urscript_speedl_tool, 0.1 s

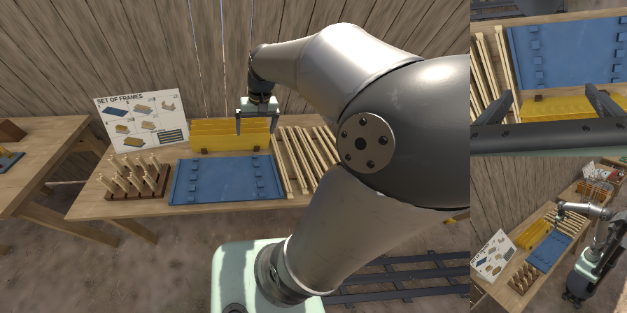R 72 373 435, 0 100 0, -100 0 -6, 110. Base. Camera 666, 0 77 64, 100 0 0

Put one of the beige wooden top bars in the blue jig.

speedl(in_tool([-0.001, 0.001, 0.000, 0.00, 0.00, 0.00]), a=5)
rq_move(7)
set_base([0.000, 0.000, 0.00])
